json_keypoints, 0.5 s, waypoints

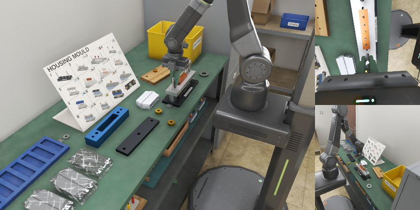R 390 22 107, 0 0 -100, -100 1 0, 10. Base. Camera -60 1014 761, 39 -71 -59, -88 -47 -2
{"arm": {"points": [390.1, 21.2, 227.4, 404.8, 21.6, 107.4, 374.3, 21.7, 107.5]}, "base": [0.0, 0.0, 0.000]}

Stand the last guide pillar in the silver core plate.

{"arm": {"points": [390.1, 20.8, 223.5, 399.8, 21.2, 103.5, 379.3, 21.3, 103.6]}}
